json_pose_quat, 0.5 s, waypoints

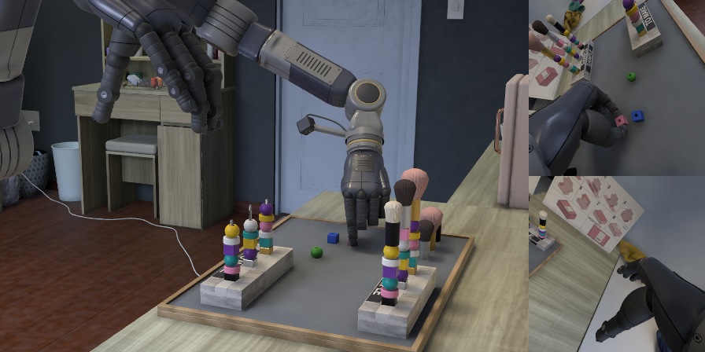R 460 -244 1098, 0 0 -100, 100 0 0, 96, tips 15 -12 123, 21 106 124, 4 106 125, -13 107 122, -28 104 102. L 504 308 828, 0 0 -100, -29 96 0, 5, tips 15 -32 124, 16 -60 125, 6 -44 74, -10 -40 66, -21 -39 59. Base. Camera 822 -856 1198, -37 90 -22, 92 38 1
{"right": {"position": [0.460, -0.244, 1.098], "rotation": [0.000, 0.707, 0.707, -0.002], "gripper": 0.096, "thumb": [0.015, -0.012, 0.123], "index": [0.021, 0.106, 0.124], "middle": [0.004, 0.106, 0.125], "ring": [-0.013, 0.107, 0.122], "little": [-0.028, 0.104, 0.102]}, "left": {"position": [0.504, 0.308, 0.828], "rotation": [0.002, 0.146, -0.989, 0.000], "gripper": 0.005, "thumb": [0.015, -0.032, 0.124], "index": [0.016, -0.060, 0.125], "middle": [0.006, -0.044, 0.074], "ring": [-0.010, -0.040, 0.066], "little": [-0.021, -0.039, 0.059]}, "base": [0.000, 0.000, 0.000]}

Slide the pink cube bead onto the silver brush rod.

{"right": {"rotation": [0.000, 0.707, 0.707, -0.001]}, "left": {"position": [0.501, 0.301, 0.851], "gripper": 0.000, "thumb": [0.015, -0.038, 0.122], "index": [0.017, -0.054, 0.123], "middle": [0.006, -0.044, 0.068], "ring": [-0.010, -0.040, 0.060], "little": [-0.020, -0.039, 0.055]}}
